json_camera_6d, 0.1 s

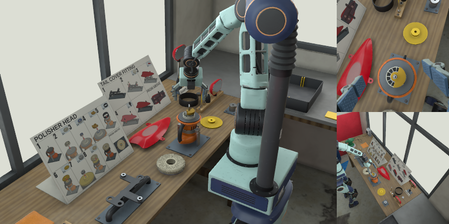R 97 -67 1761, 2 53 85, 100 -1 -1, 115. Base. Camera 1093, -1 -86 -51
{"arm": {"position": [0.097, -0.067, 1.761], "rotation": [-0.003, -0.845, 0.534, 1.000, -0.011, -0.012], "gripper": 0.115}, "base": [0.000, 0.000, 0.000]}

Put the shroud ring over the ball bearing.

{"arm": {"position": [0.095, -0.071, 1.763], "rotation": [-0.145, -0.843, 0.518, 0.987, -0.089, 0.131], "gripper": 0.124}, "base": [0.000, 0.000, 0.000]}
